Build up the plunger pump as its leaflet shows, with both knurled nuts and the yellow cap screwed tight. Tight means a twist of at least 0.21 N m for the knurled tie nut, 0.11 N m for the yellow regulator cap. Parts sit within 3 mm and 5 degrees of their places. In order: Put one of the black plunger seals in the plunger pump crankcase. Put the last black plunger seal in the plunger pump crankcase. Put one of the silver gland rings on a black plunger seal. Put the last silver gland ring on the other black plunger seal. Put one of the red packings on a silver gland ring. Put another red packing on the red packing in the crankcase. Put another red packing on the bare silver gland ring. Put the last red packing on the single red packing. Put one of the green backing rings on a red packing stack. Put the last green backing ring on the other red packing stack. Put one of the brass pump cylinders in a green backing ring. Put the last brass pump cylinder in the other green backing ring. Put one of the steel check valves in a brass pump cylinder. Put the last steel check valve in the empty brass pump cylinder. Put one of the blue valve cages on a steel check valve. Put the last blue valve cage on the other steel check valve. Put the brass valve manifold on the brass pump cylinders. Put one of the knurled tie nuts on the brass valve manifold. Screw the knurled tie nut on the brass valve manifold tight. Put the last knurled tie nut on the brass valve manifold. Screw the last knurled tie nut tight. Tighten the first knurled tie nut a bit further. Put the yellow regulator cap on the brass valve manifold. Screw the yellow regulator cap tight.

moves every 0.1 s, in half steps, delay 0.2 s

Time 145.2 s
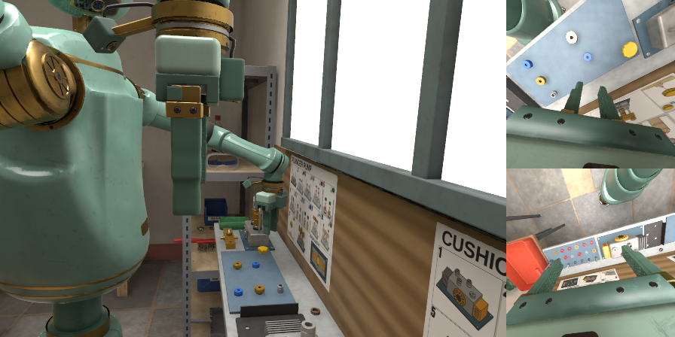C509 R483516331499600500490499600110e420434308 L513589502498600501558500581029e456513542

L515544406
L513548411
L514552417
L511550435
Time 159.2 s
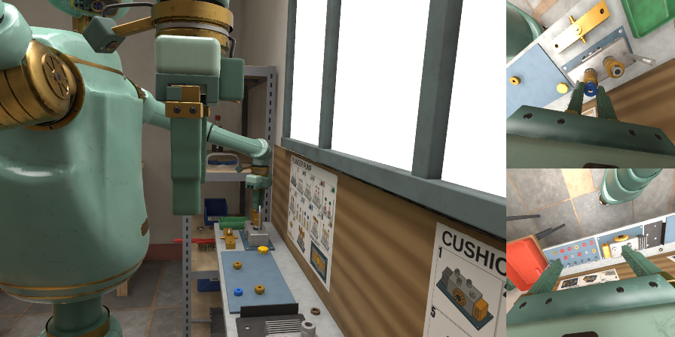C509 R483516331499600501490499600110e420434308 L504586562498600501559501581023e437508555

L500518500
hold
L500502500
hold
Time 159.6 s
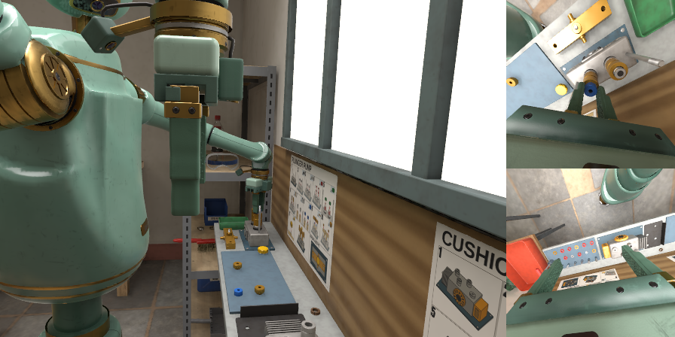C509 R483517331499600501490499600110e420434308 L504589562498600501559501581023e438509554

hold
L500502500500500500512
hold
hold
hold
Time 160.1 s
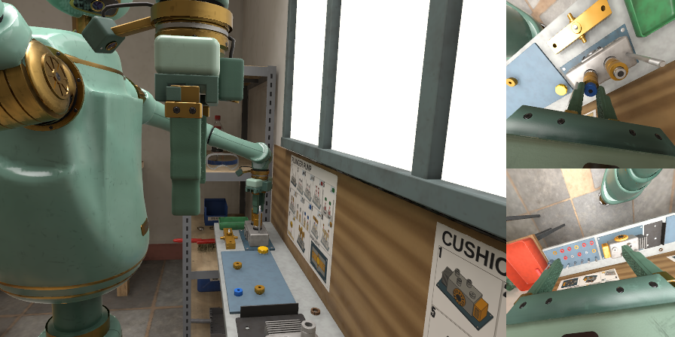C509 R483516331499600501490499600110e420434308 L504589562498600501559501581025e438509554

L500496500
L497480499
L492464493e488476511
L474462469
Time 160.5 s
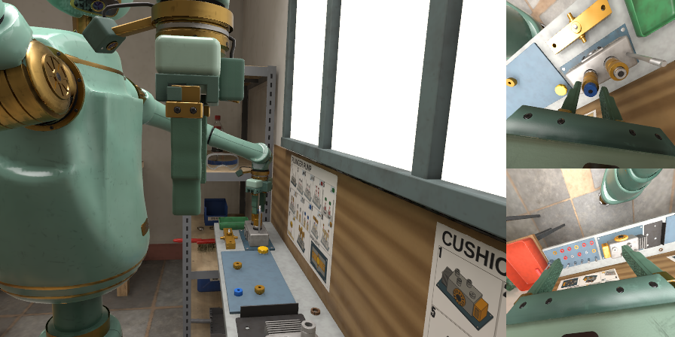C509 R483516331499600501490499600110e420434308 L504589562498600501559501581035e438509554

L455470442
L446482420
L445494407
L452504399
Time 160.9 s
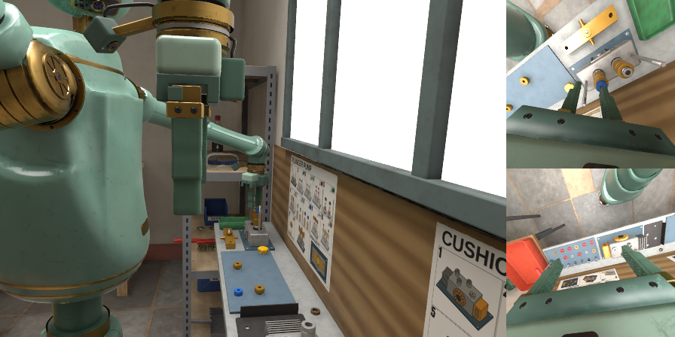C509 R483516331499600501490499600110e420434308 L498582553499600501559500581035e429503559

L462512396
L470516394
L478520392
L484524390
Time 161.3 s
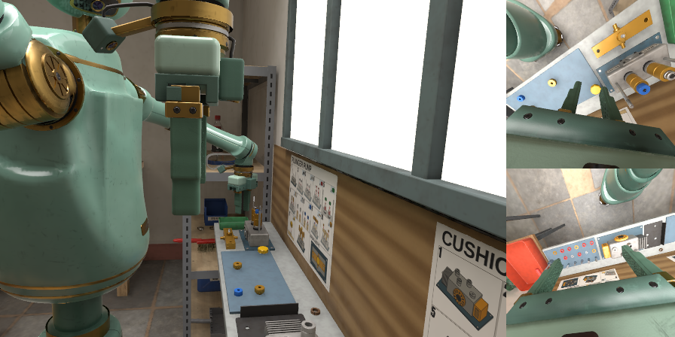C509 R483516331499600501490499600110e420434308 L488583531499600501559500581035e428504559

L489526392
L497528393e560534468
L502532394
L508534398
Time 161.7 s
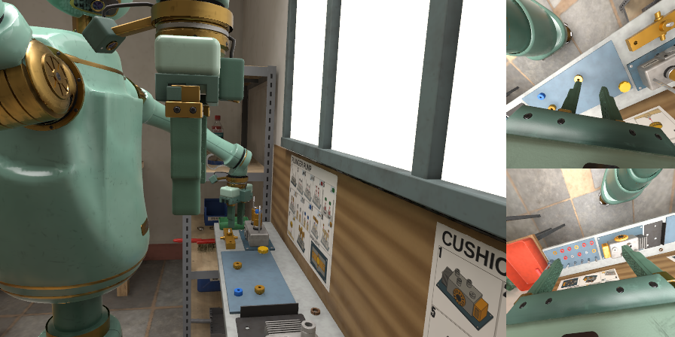C509 R483516331499600501490499600110e420434308 L486587511499600501559500581035e435509555

L511538399
L512542400
L511546403
L512550409
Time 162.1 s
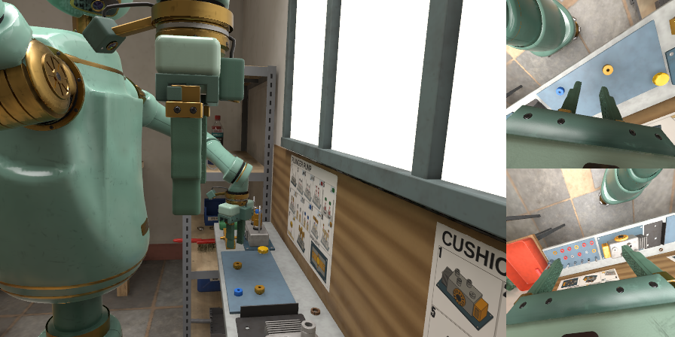C509 R483516331499600500490499600110e420434308 L487595488498600501559500581035e449519544

L511552419
L507546446
L503538476
L502520495
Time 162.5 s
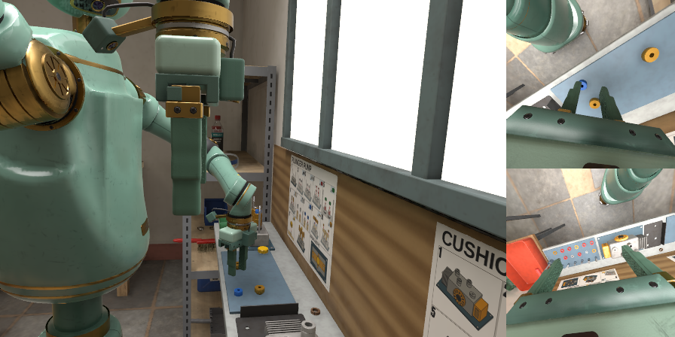C509 R484517331499600500490499600110e420434308 L490606468498600501559500581035e459529529

L500506500
hold
hold
hold
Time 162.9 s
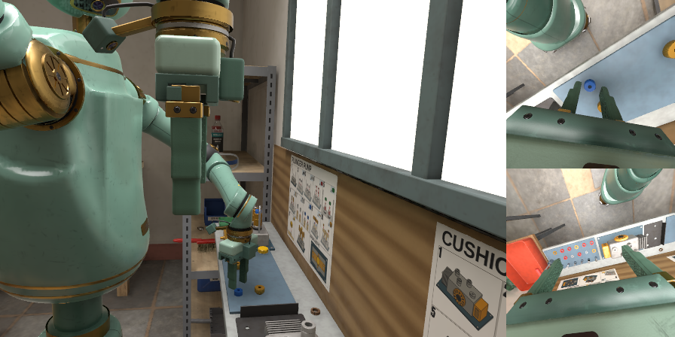C509 R483516331499600501490499600110e420434308 L490612465498600501559500581035e460532525

hold
L501510497
L503520496
L503524496
L502522499
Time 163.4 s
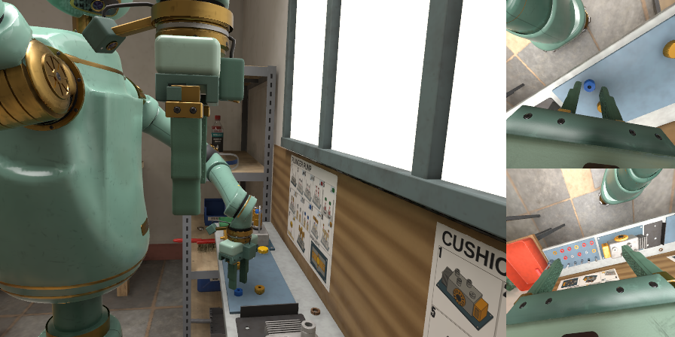C509 R483516331499600501490499600110e420434308 L490613465499600501559500581035e460533525

L500514500
hold
hold
hold
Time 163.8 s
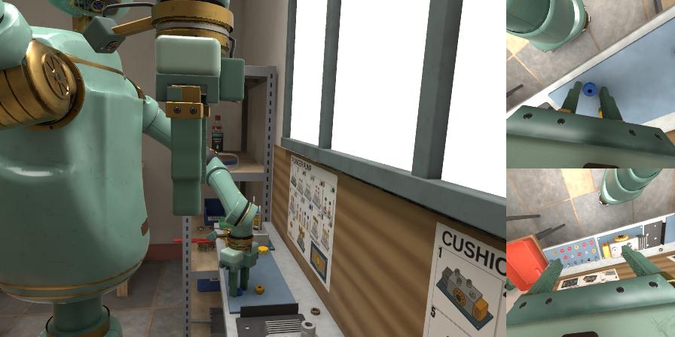C509 R483517331499600501490499600110e420434308 L491617464498600501559500581035e459535523

hold
L498498501498500501465
hold
L500500500500500500500
hold
L499490503
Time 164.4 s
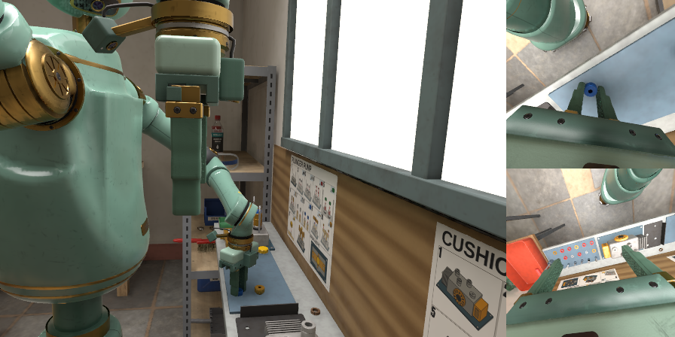C509 R483516331499600501490499600110e420434308 L491617464498600500559501581023e459535523

L500470509
L502454533
L502448567
L504450591
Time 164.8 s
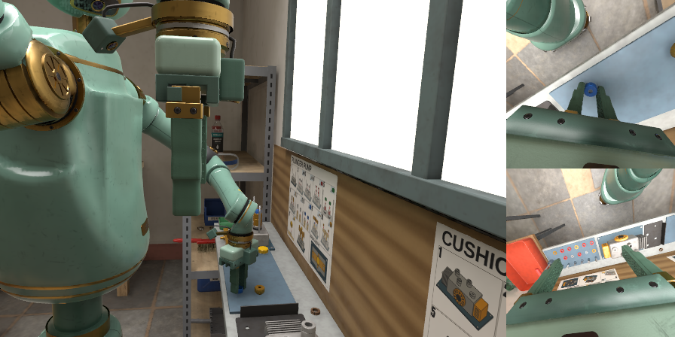C509 R484517331499600501490499600110e420434308 L491614465499600500559500581023e459533525

L502456601
L503460603
L504464605
L505464606
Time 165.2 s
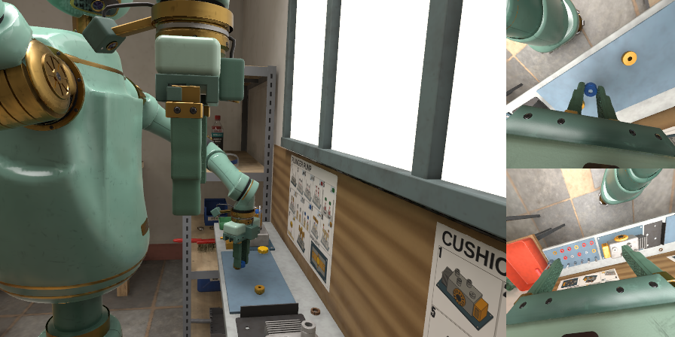C509 R483516331499600501490499600110e420434308 L492603483499600500559501581023e453524539

L503466607
L505468606
L505468606
L507468605
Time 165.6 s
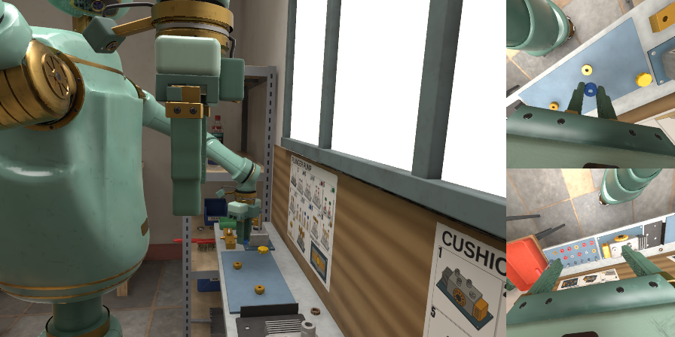C509 R483517331499600501490499600110e420434308 L493595506498600500559501581023e442515550

L505470606
L508470607
L508470607502500499500
L510472606
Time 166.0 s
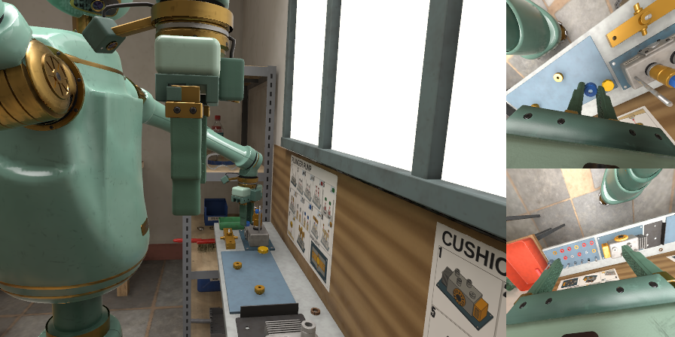C509 R483516331499600501490499600110e420434308 L494589529498600500559501581023e433508556

L512474607
L515476608
L519478608
L522490595
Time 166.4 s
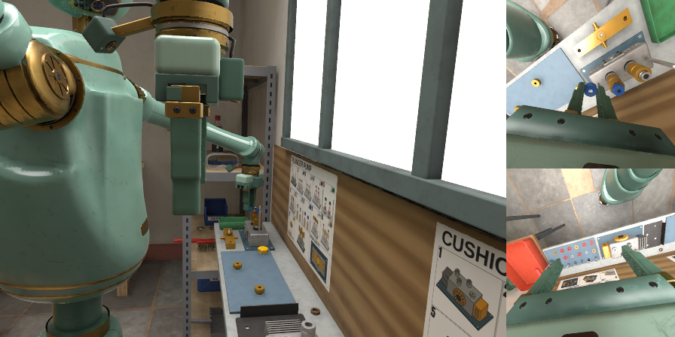C509 R483516331499600501490499600110e420434308 L496582553498600500559501581023e429504558

L522506574e536506487
L518518547
L510524519
L504524503
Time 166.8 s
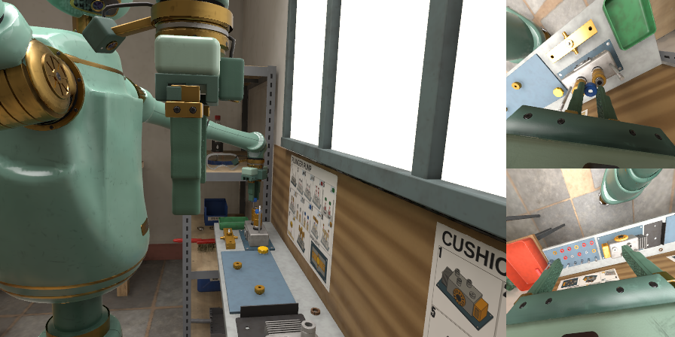C509 R483516331499600501490499600110e420434308 L500581573498600499559502581023e434505557

hold
hold
hold
hold
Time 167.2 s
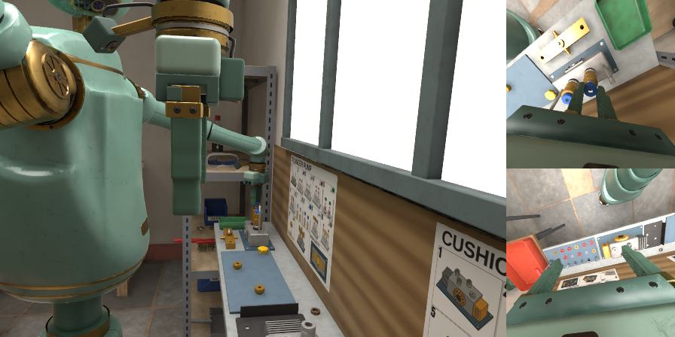C509 R483516331499600501490499600110e420434308 L501585576498600501559501581023e437507555

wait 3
L500504500
L502510499
L502514499
L500514500
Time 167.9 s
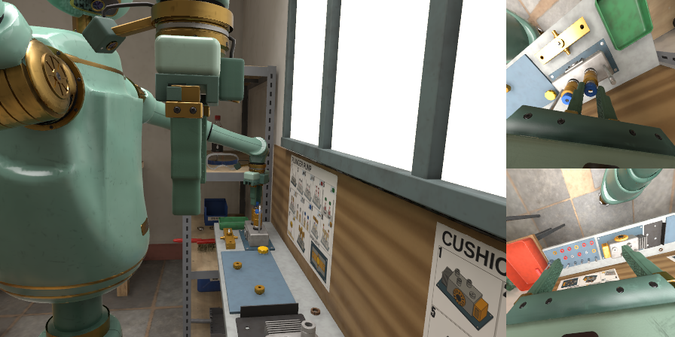C509 R483516331499600501490499600110e420434308 L501585576498600501559501581023e437507555

L500514500
L500514500
hold
hold
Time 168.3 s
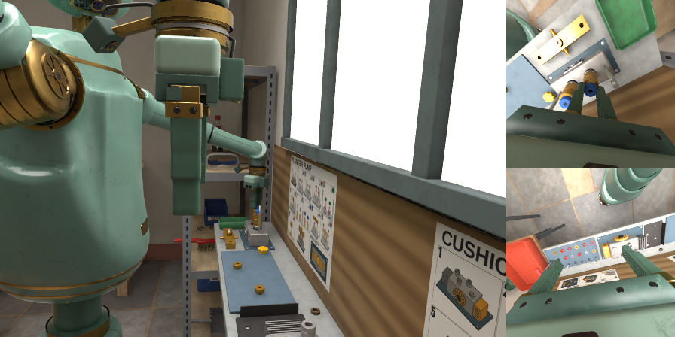C509 R483516331499600501490499600110e420434308 L502589576498600501559501581023e438508554

hold
L500502500500500500511
hold
hold
hold
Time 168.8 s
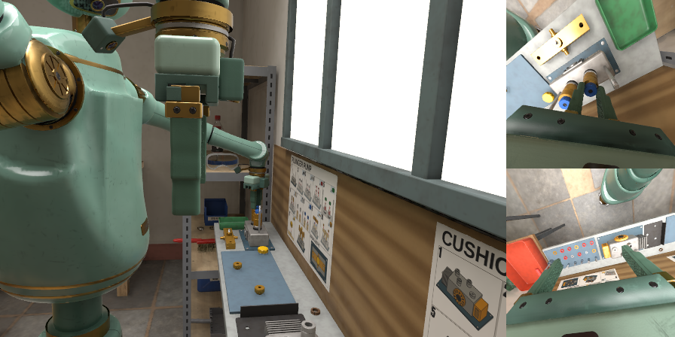C509 R483516331499600501490499600110e420434308 L502589576498600501559500581028e438509554

L499496498
L499482498
L495468498500498500500
L476466493500490500500
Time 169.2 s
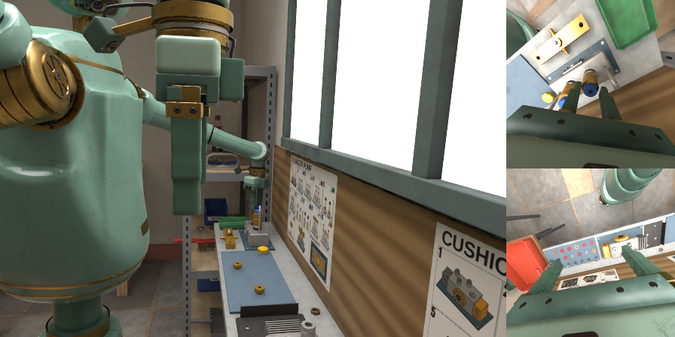C509 R483516331499600501490499600110e420434308 L502589576498600501559500581034e438509554

L454476486500480500500
L436504478500460500500
L426532472498440501500
L428554468498432501500
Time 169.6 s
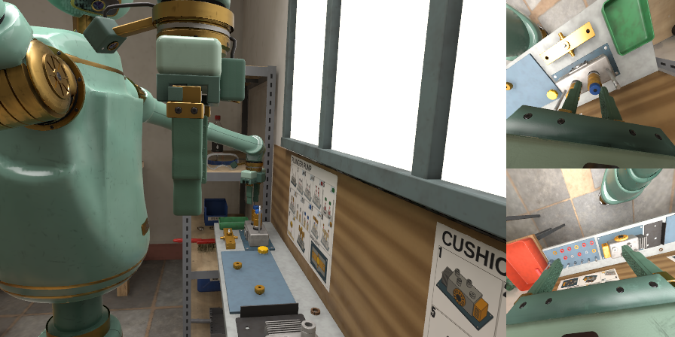C509 R484517331499600501490499600110e420434308 L497583574498600501552500585034e431504558

L438566470498432501500
L450572475498440501500
L462570480500454500500
L480554488500474500500
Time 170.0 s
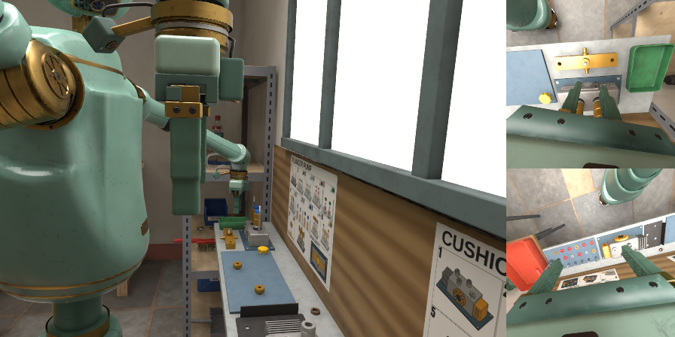C509 R483516331499600501490499600110e420434308 L482593568498600501508499600034e421503560

L493536495
L497516499
hold
hold
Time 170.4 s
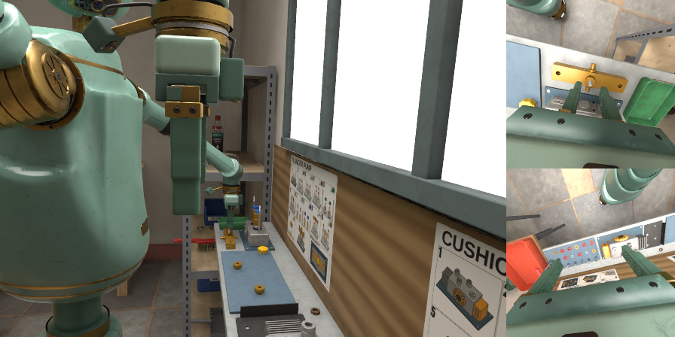C509 R483516331499600501490499600110e420434308 L477605565498600501485499599034e421507560

hold
hold
L500514500
L497528499499498498500
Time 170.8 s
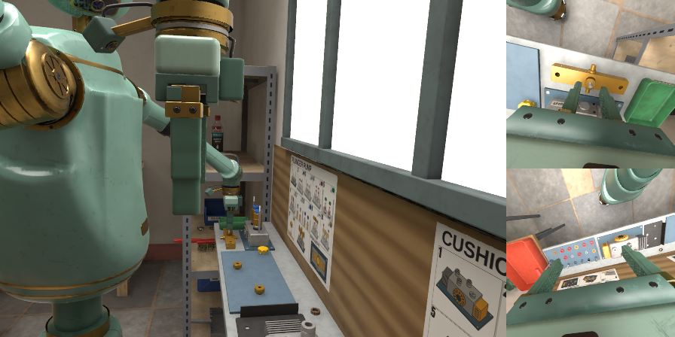C509 R483516331499600501490499600110e420434308 L477606565498600501486499599034e421507560

L497532499
L497528499
L497518499
hold
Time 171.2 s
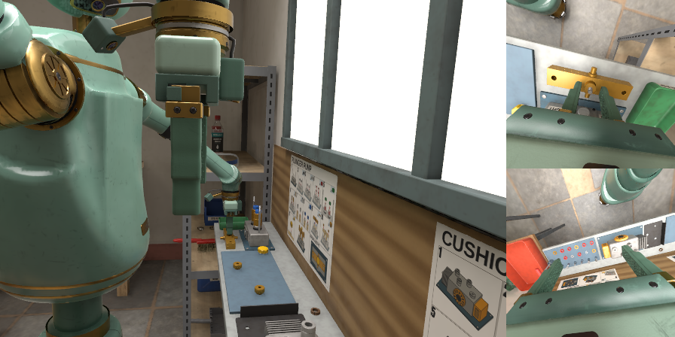C509 R483516331499600501490499600110e420434308 L476612565498600500485500599034e422509559

hold
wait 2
L500500500500500500466
hold
hold
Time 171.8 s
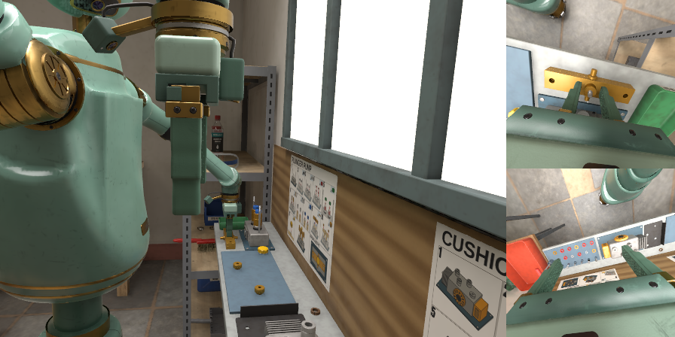C509 R483516331499600501490499600110e420434308 L476613565498600500485499599034e423510558

hold
L500488500
L500470500
L504442500
L507410501
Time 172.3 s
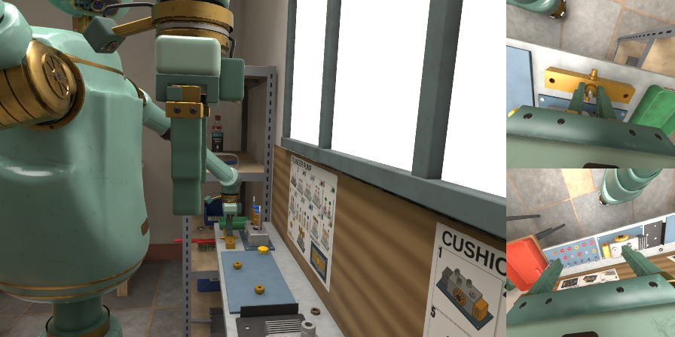C509 R484517331499600501490499600110e420434308 L476613565498600500485500599021e423510558

L513394502
L520390503500500500500
L531390503
L542394507
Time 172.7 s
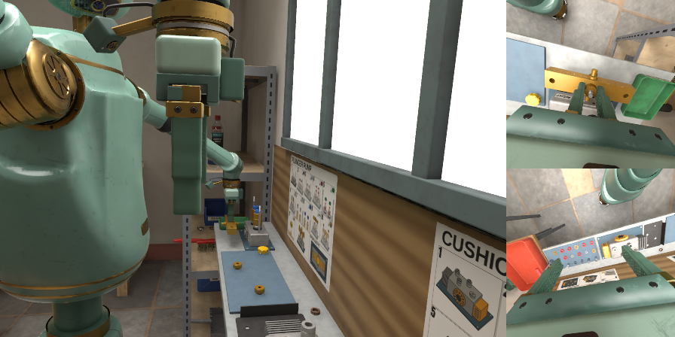C509 R483516331499600500490499600110e420434308 L478596565498600500485499599021e418502561

L557404508
L574418510e551496493
L581442511502500499500
L578472510
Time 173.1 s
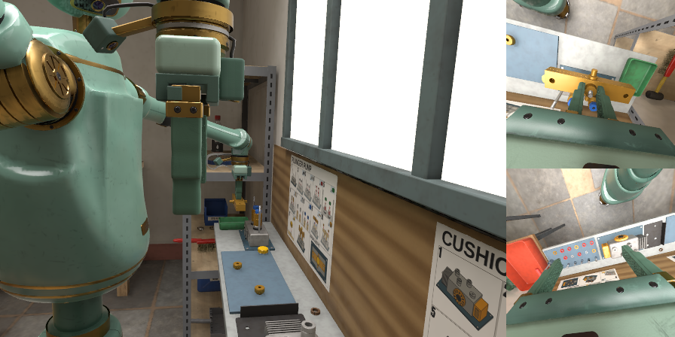C509 R483516331499600500490499600110e420434308 L486575567498600500484499599021e419498561

L554498507
L526512502
L504514500
L498506501
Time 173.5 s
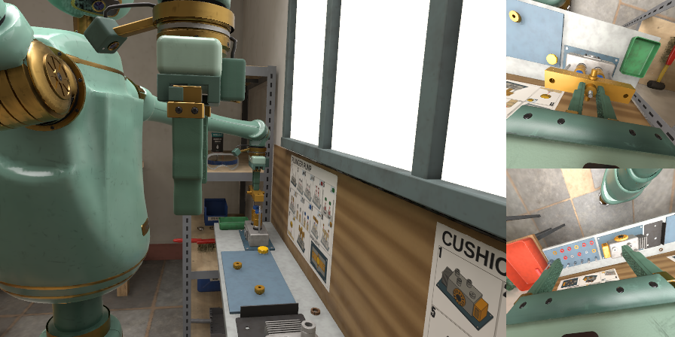C509 R484517331499600500490499600110e420434308 L502569569498600501484499599021e433500558

hold
hold
hold
hold
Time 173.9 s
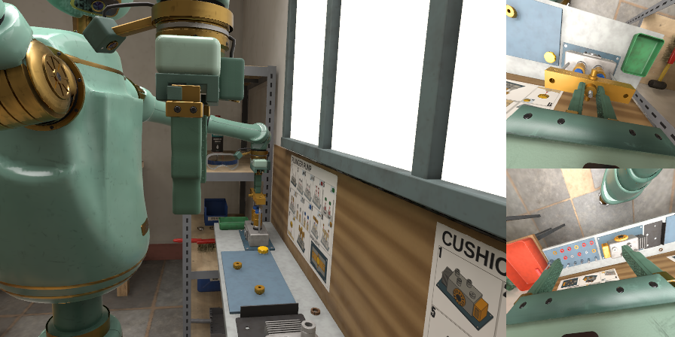C509 R484516331499600500490499600110e420434308 L503571569498600501484499599021e434501557

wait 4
L496494497
hold
hold
hold
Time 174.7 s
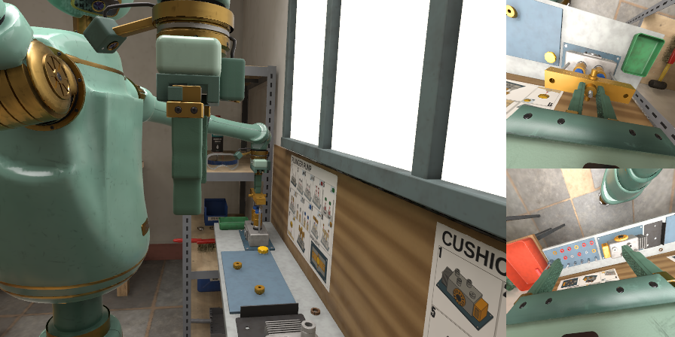C509 R484516331499600501490499600110e420434308 L503571569498600501484499599021e433501558

L499496498
L497498495
L497502495
L497504499
L500506500
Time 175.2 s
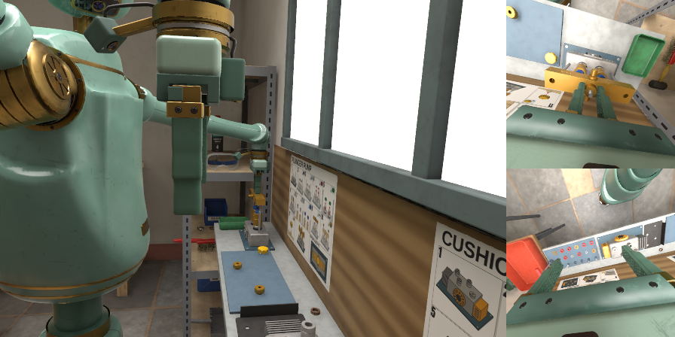C509 R484516331499600501490499600110e420434308 L502572568498600501484499599021e433501558

L500506500
L499502498500500500500
hold
hold
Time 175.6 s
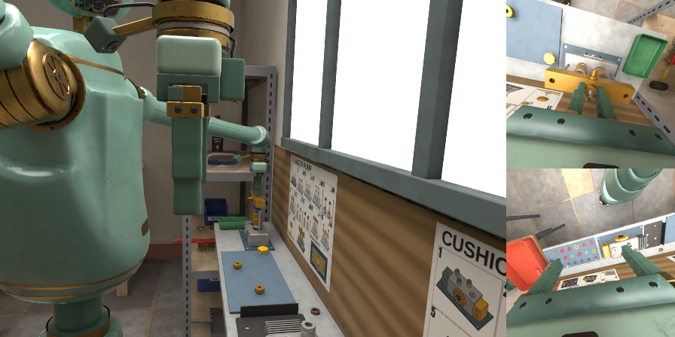C509 R484516331499600501490499600110e420434308 L502574569498600501484499599021e434502557

L497504499
L499514498
L499520498
L499518498
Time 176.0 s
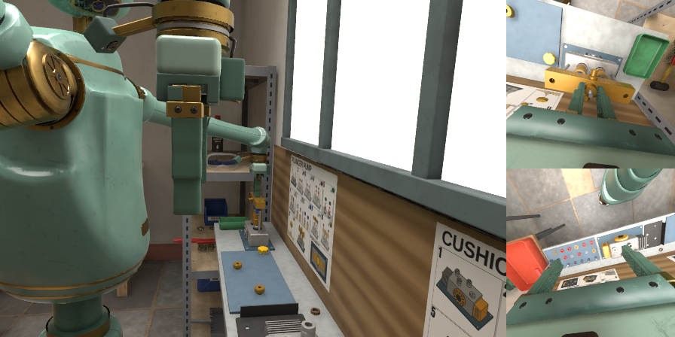C509 R484516331499600501490499600110e420434308 L502577568498600501484499599021e434503557

L499514498
L499510498
L499508498
L499512498
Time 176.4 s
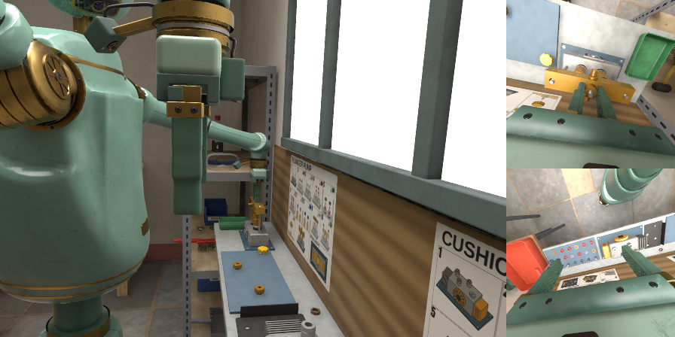C509 R484516331499600501490499599110e420434308 L502580569498600501484499599021e435505557

L499516498
L499516498
hold
hold
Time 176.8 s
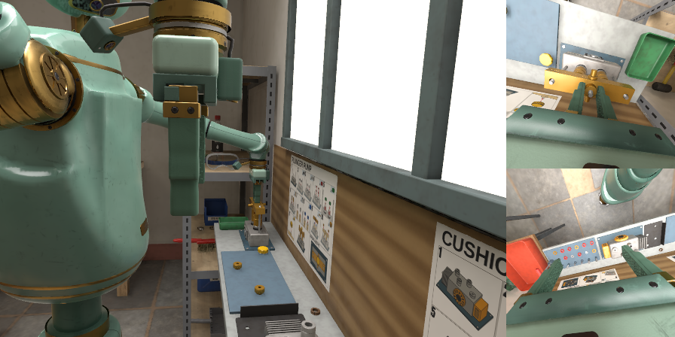C509 R483517331499600501490499599110e420434308 L502581569499600501484499599021e435505556

L499508498
L499500498
L499494498
L499490498
L499488498
hold
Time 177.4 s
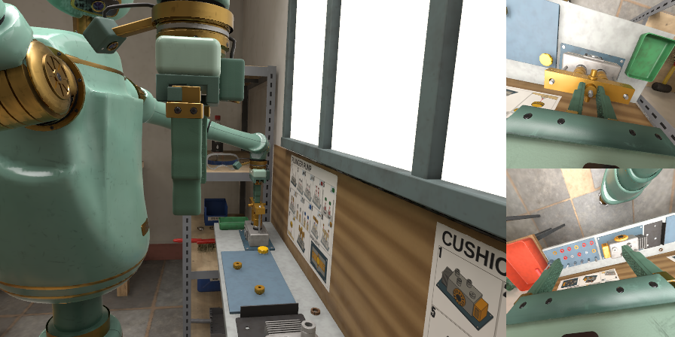C509 R484517331499600501490499600110e420434308 L502581569498600501484499599021e435505557

hold
hold
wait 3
L500494500499500503500
L500494500499500507500
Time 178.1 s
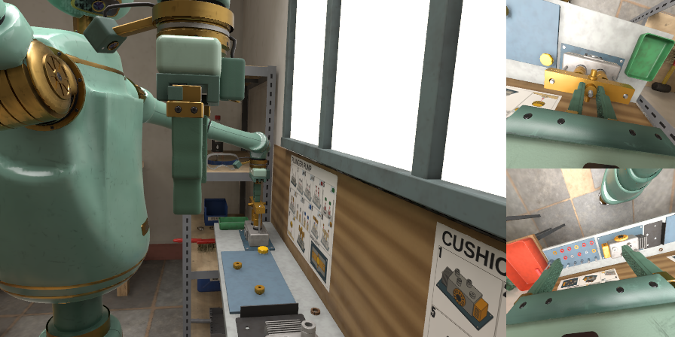C509 R484516331499600500490499600110e420434308 L502580569498600501484499599021e435505557

L500498500
L500502500
L498502501
L500502500
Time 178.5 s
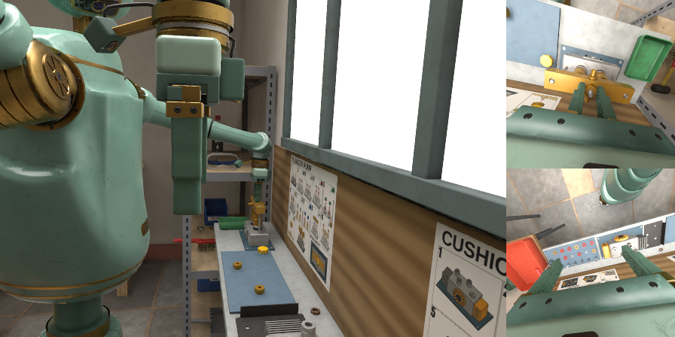C509 R484516331499600501490499600110e420434308 L502580569495600500484499599021e437505556

L499500498
hold
hold
hold
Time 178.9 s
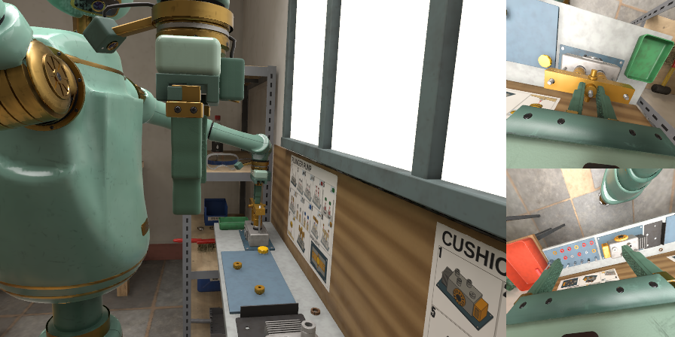C509 R484516331499600501490499600110e420434308 L502582569495600500484499599021e437506555

L500498500
L500502500
L499504498
L499502498
hold
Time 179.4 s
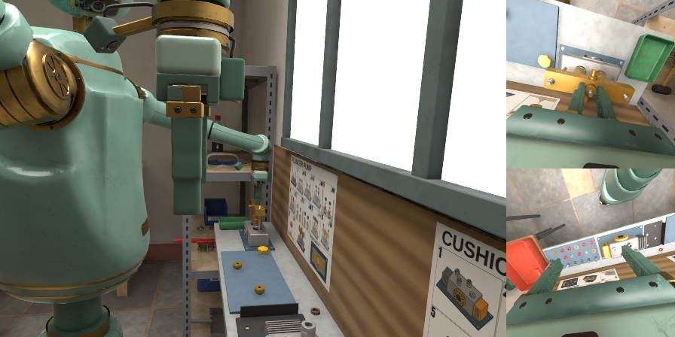C509 R484516331499600501490499600110e420434308 L502582569495600500484499599021e437506555

hold
L500500500500500500518
hold
hold
